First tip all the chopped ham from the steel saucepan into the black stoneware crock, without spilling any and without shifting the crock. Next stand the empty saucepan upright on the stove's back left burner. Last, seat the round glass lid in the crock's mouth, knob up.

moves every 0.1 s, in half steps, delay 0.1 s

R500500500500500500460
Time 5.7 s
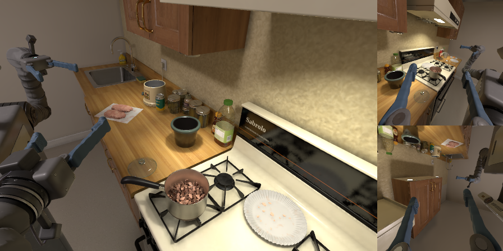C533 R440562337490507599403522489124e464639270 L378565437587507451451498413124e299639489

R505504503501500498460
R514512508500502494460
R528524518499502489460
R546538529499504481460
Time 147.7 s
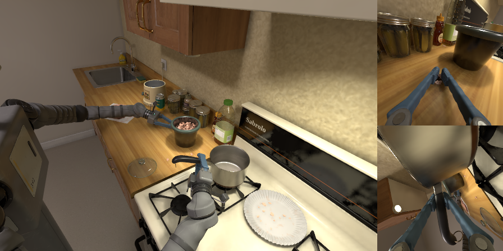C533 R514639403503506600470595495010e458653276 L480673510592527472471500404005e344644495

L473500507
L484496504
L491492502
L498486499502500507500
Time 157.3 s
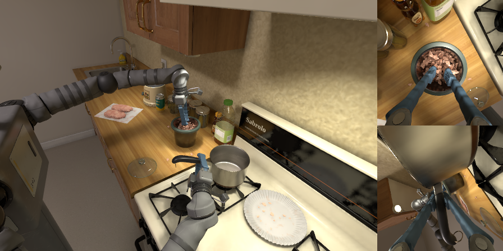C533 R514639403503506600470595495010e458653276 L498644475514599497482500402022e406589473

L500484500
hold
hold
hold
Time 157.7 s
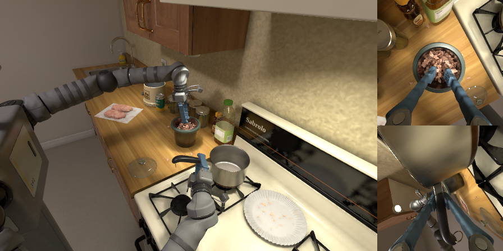C533 R514639403503506600470595495010e458653276 L498641475514599497482500402022e406587472

hold
L491496512500498500506
L481492526499496502500
L464488551501490504500
L450486572500486506500
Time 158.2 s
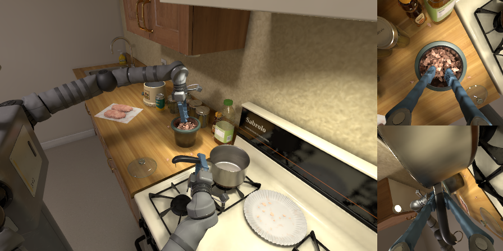C533 R514639403503506600470595495010e458653276 L496640479513599498484500401028e404586474

L439488591500482506500
L430494602500480508500
L430508602500478508500
L433524596500480508500
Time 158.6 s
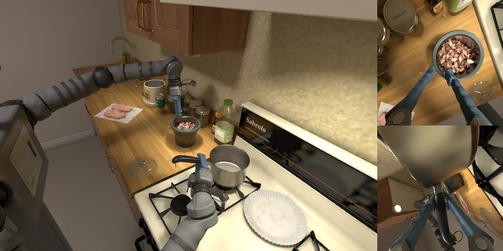C533 R514639403503506600470595495010e458653276 L486639493510600499494500400028e398585480

L441550584500484506500
L450574572500488506500
L458596559501492504500
L465608553501494502500
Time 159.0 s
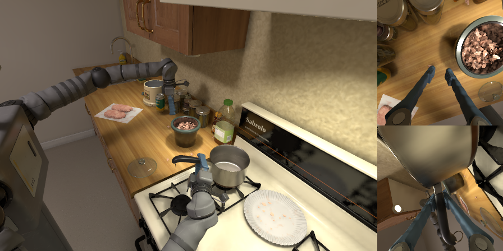C533 R514639403503506600470595495010e458653276 L477649506506600500502499400028e392589486

L467610545
L473604538502496501500
L480586528
L487566517500498500500
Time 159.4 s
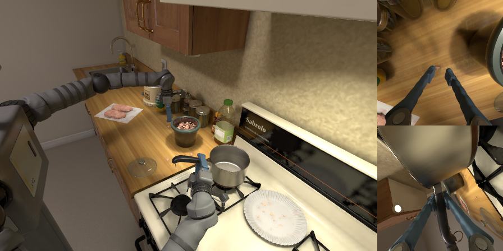C533 R514639403503506600470595495010e458653276 L473664512506600500504500400028e389596489

L493544511
L497526505
hold
hold
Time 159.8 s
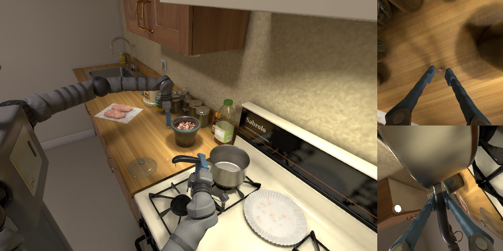C533 R514639403503506600470595495010e458653276 L472671513506600500505500400028e388601490

L498502499
hold
hold
hold
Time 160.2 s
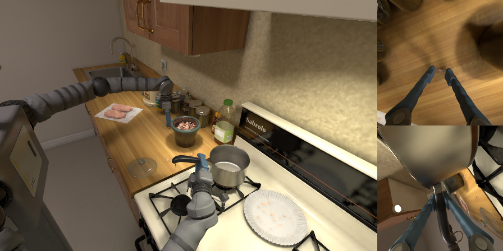C533 R514639403503506600470595495010e458653276 L472671513506600500505500400028e388601490

L500504500499498502500
L498510499
L496518499499496502500
L496524499501494502500
L496524499
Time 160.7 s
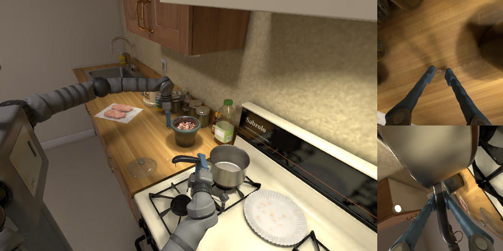C533 R514639403503506600470595495010e458653276 L472673513505600500506500400028e389602489

L499522498499496502500
L499518498
hold
hold
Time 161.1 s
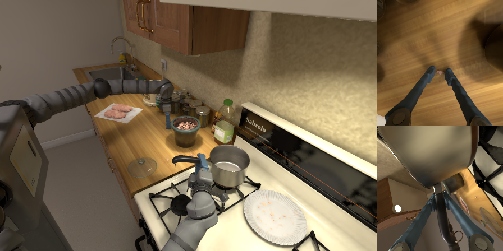C533 R514639403503506600470595495010e458653276 L471676513504600500508500400028e389604489

L500506500500500500480
hold
hold
hold
hold
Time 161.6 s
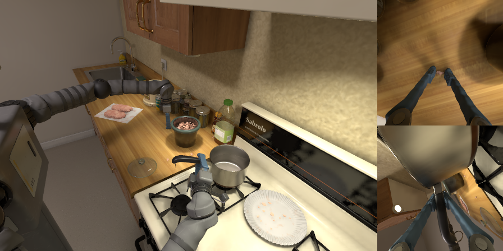C533 R514639403503506600470595495010e458653276 L471677513504600500508500400014e389604489

L501500498500500500497
hold
L500500500500500500508
hold
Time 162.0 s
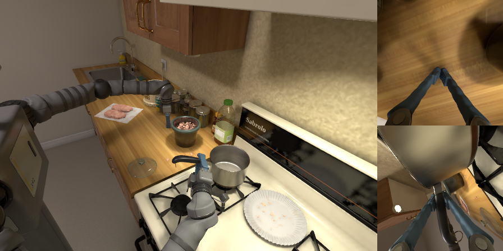C533 R514639403503506600470595495010e458653276 L471677513504600500508500400000e389604489

hold
hold
hold
L498500501
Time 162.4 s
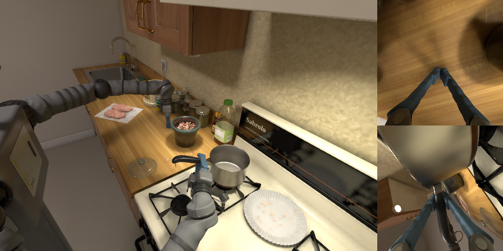C533 R514639403503506600470595495010e458653276 L471677513504600500508500400006e389604489

L498498501
L498494501
L500486500
L500478500
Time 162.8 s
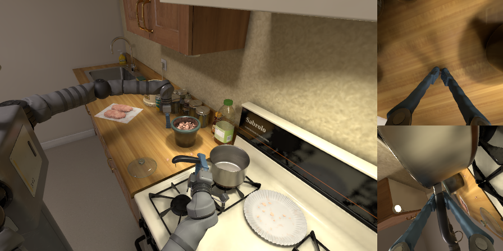C533 R514639403503506600470595495010e458653276 L471677513503600500508500400006e389604489

L500470500
L500466500
L500468500
L500476500
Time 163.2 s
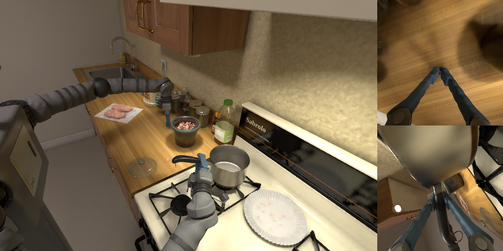C533 R514639403503506600470595495010e458653276 L471673513504600500508500400006e389602489

L500484500
hold
hold
hold
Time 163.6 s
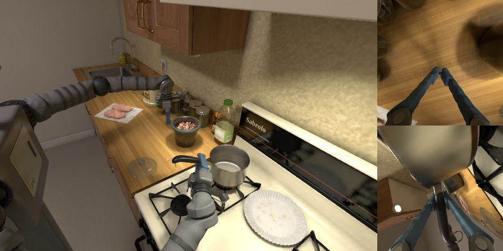C533 R514639403503506600470595495010e458653276 L471670513504600500508500400006e389600489

hold
hold
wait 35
L503488497
L504472491
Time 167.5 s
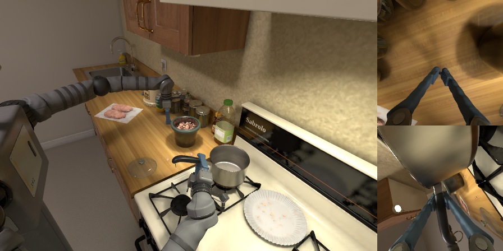C533 R514639403503506600470595495010e458653276 L471669513504600500508500400006e389600489

L510444484
L514420477501502498500
L520402472
L523394467501502498500e514452485
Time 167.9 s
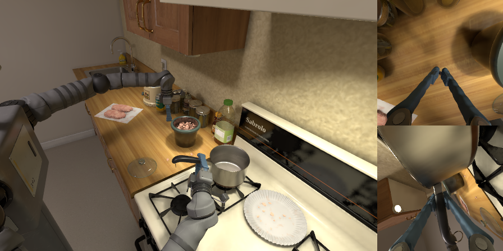C533 R514639403503506600470595495010e458653276 L473661511504600500508500400006e389596489

L527392462501502498500
L533398455499502496500
L540418442499502496500
L550440428500504494500
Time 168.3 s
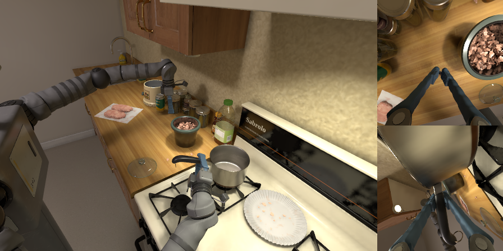C533 R514639403503506600470595495010e458653276 L477644505506600500507500400006e392589486

L559464416500504494500
L564482407500506494500
L564496407500506492500
L560508412
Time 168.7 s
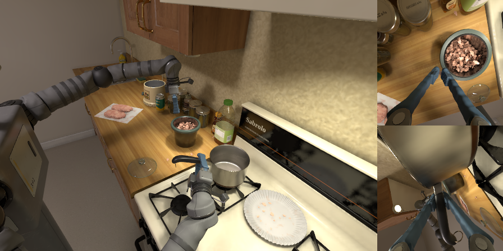C533 R514639403503506600470595495010e458653276 L488638490510600500504500400006e399585479

L551518424500504494500
L543528439
L533536453501502496500
L526538463501502496500
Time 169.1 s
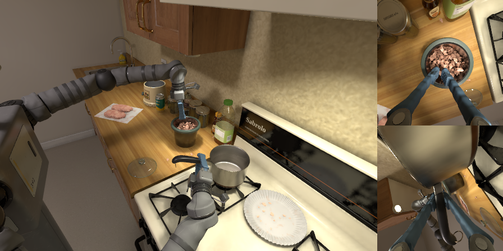C533 R514639403503506600470595495010e458653276 L495641480512599500502500400006e403586475

L520534472
L513526481499502498516
hold
hold
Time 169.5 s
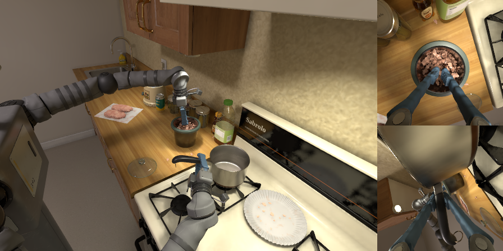C533 R514639403503506600470595495010e458653276 L498646476513599500501500400006e406590473

L501504498
hold
L498496499
L500488500
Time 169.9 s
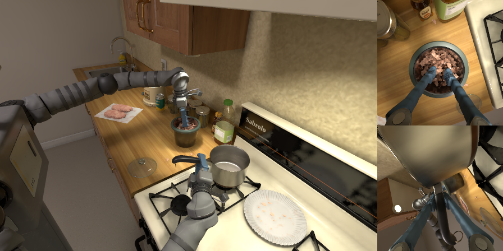C533 R514639403503506600470595495010e458653276 L498647475514599500501500400022e406590473

L500476500
L500470500
L500470500
L500474500
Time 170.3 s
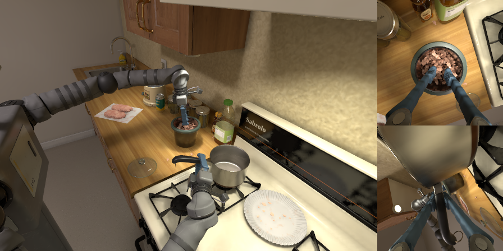C533 R514639403503506600470595495010e458653276 L498643475514599500501499400022e406588472

L500484500
hold
L498496499
hold
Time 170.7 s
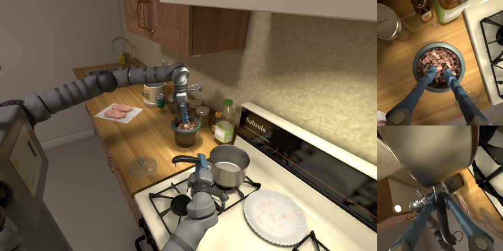C533 R514639403503506600470595495010e458653276 L498641475514599500501500400022e406587472

hold
hold
L493496488502500501506
L484492473
L470488449501502504500
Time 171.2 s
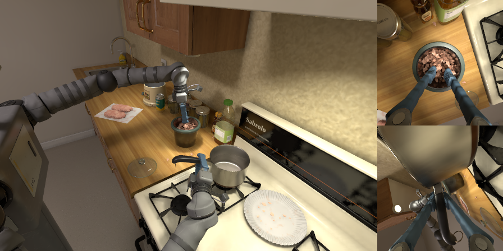C533 R514639403503506600470595495010e458653276 L497641474514599500501500400027e405586473

L457486427500504506500
L446490407500506508500
L439496395499506510500
L437508394499506510500
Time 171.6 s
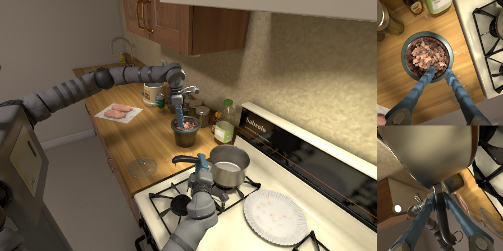C533 R514639403503506600470595495010e458653276 L490639461510599501499501400028e402584476

L442522400499506510500e493512511
L450548415497506510500
L458574431498504508500
L467598446
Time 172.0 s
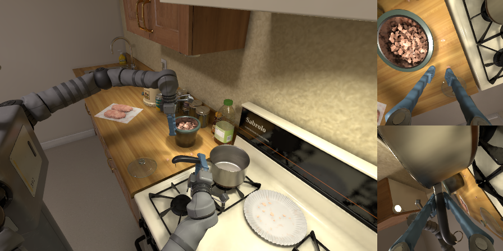C533 R514639403503506600470595495010e458653276 L482643448506600500496501400028e401586477

L473608454499502504500
L477610461
L482604466499502502500
L486586476
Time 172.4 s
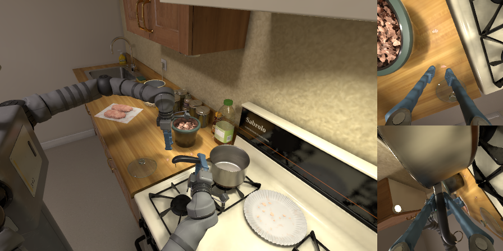C533 R514639403503506600470595495010e458653276 L478660441504600500495500400028e401595479

L490566483
L494544490
L497526495
L499514498
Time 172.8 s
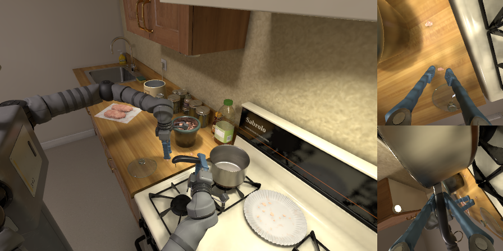C533 R514639403503506600470595495010e458653276 L477670438504600500494500400028e401602479

hold
hold
hold
L500504500500496500500
L500510500500492500500
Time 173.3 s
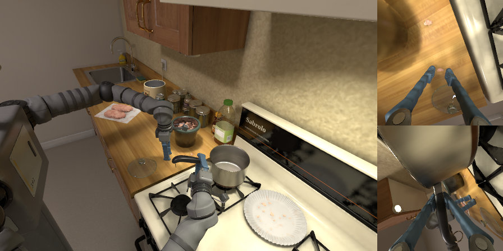C533 R514639403503506600470595495010e458653276 L477671438504600500494500400028e401603479

L501518498500488500500
L501524498500484500500
L501524498500486500500
L501522498500488500500
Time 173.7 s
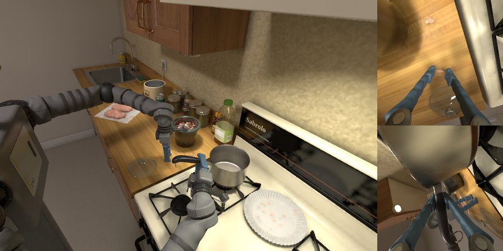C533 R514639403503506600470595495010e458653276 L477674438503600500501500400028e402604479

L501516498
L500512500
hold
hold
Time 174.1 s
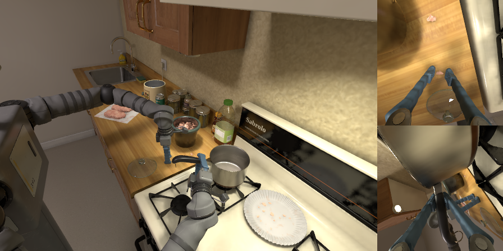C533 R514639403503506600470595495010e458653276 L477676437504600500505500400028e402606478

L500504500500500500490
L500504500500500500490
L500504500500500500490
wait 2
L498504499500500500489
hold
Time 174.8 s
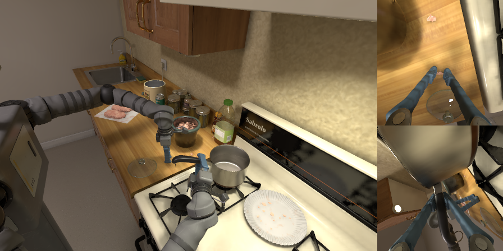C533 R514639403503506600470595495010e458653276 L477676437503600500505500400018e402606478

hold
L500500500
L500496500
L500490500
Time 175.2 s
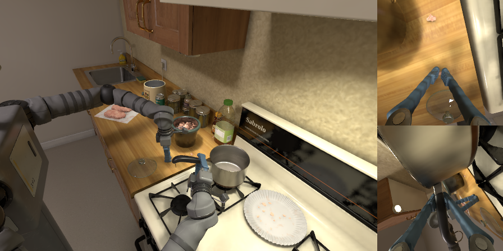C533 R514639403503506600470595495010e458653276 L477677437504600500505500400006e402607478

L500482500
L500474500
L500466500
L500466500
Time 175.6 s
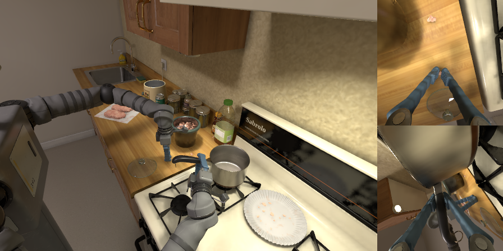C533 R514639403503506600470595495010e458653276 L477674437503600500505500400006e402605478

L500470500
L498480501
hold
L500494500
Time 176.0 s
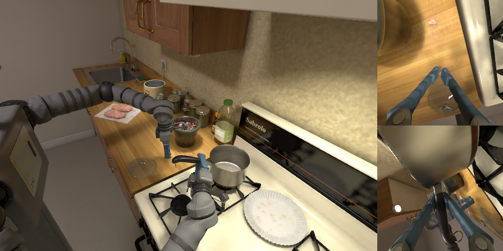C533 R514639403503506600470595495010e458653276 L477670437503600500505500400006e402603478

hold
hold
L500500500
hold
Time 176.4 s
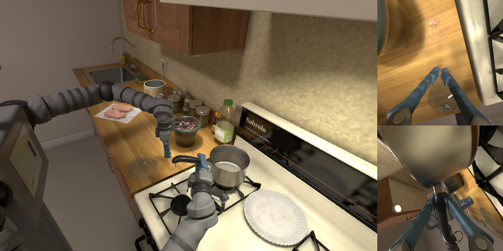C533 R514639403503506600470595495010e458653276 L477669437503600500505500400006e402602478

hold
hold
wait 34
L501488502
L502472507
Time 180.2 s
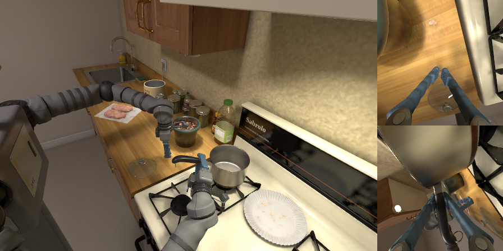C533 R514639403503506600470595495010e458653276 L477669437503600500505500400006e402602478

L507444512501502498500
L509420519
L512400524501502498500
L515390529499504498500e497442497
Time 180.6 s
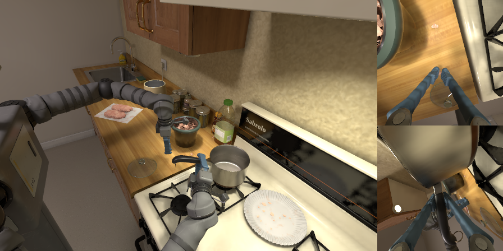C533 R514639403503506600470595495010e458653276 L478661440504600500504500400006e401595479

L518390534499504498500
L522398541499504498500
L531420556501506496500
L539442570502508494500
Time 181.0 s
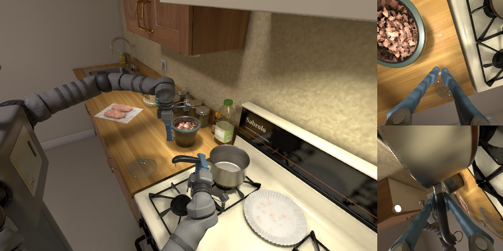C533 R514639403503506600470595495010e458653276 L480646444505600500502499400006e401589478

L547466587500510494500
L553484597500510492500
L555498597500510492500
L550508592502510492500
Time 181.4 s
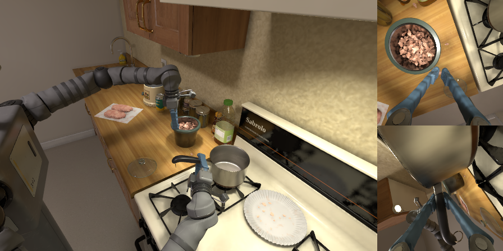C533 R514639403503506600470595495010e458653276 L487638456508600499498499400006e401584476

L542518577502508492500
L533528562502506494500
L527536548502504494500
L523538539501504496500
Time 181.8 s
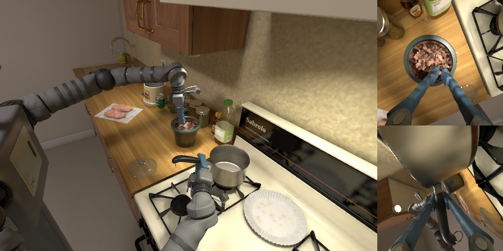C533 R514639403503506600470595495010e458653276 L495641470512599498493499400006e405587474

L517534529
L511526521501502496516
hold
L503506505
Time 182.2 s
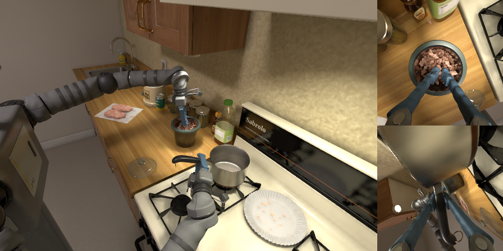C533 R514639403503506600470595495010e458653276 L497646475513599498491500400006e406589473

hold
hold
hold
hold
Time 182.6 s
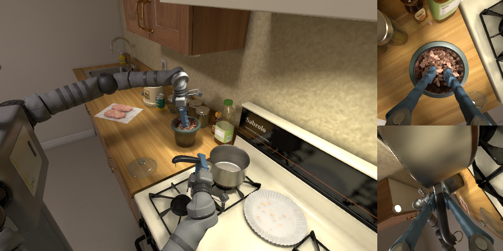C533 R514639403503506600470595495010e458653276 L498647475514599499491500400022e405590473

L500494500
L500488500
L500478500
L500470500
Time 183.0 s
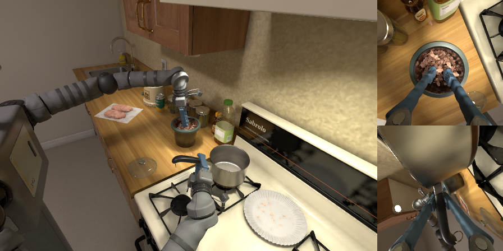C533 R514639403503506600470595495010e458653276 L498646475514599499491500400022e405590473

L500470500
L498474499
L498484499
hold
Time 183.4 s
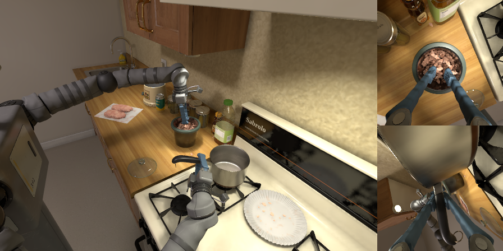C533 R514639403503506600470595495010e458653276 L498642475514599499491500400022e406587472

hold
hold
hold
L501496490501496498504
L499494479502492492500
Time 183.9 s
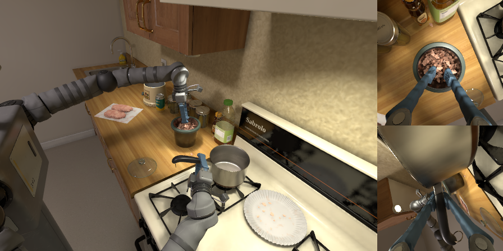C533 R514639403503506600470595495010e458653276 L498641475514599499491500400022e406587472

L496490460504486485500
L492486444504478478500
L490488429505474472500
L490492419504470468500e460524543
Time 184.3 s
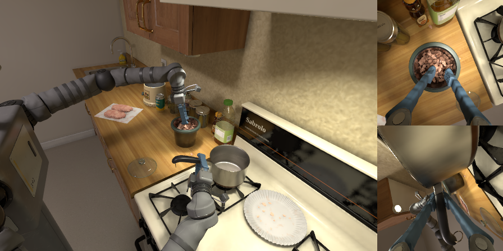C533 R514639403503506600470595495010e458653276 L497640470520598502497502400026e402587477

L490498413504468468500e469530533
L489504408505468466500
L489506408505468466500
L490512411505468466500
